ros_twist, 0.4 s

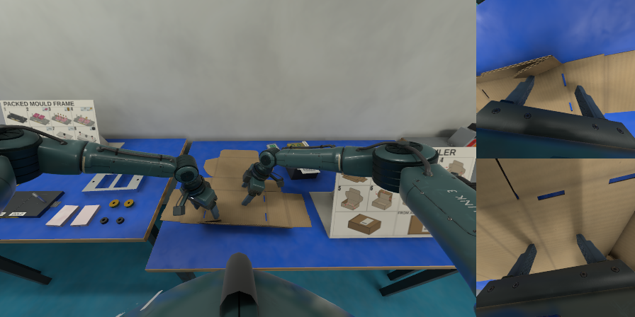R 517 -26 17, 1 39 -92, -100 2 0, 79. L 425 115 40, 0 -14 -99, 51 85 -12, 80. Base. Head 0 40. Camera 111 0 545, 77 0 -64, 0 -100 0

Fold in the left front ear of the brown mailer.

right_twist: {linear: {x: 0.000, y: 0.000, z: 0.000}, angular: {x: 0.00, y: 0.00, z: 0.00}}
right_gripper: {position: 0.080}
left_twist: {linear: {x: 0.048, y: 0.026, z: 0.014}, angular: {x: 0.05, y: 0.04, z: 0.22}}
left_gripper: {position: 0.080}
cmd_vel: {linear: {x: 0.000, y: 0.000}, angular: {z: 0.000}}
head: {pan: 0.00, tilt: 0.00}
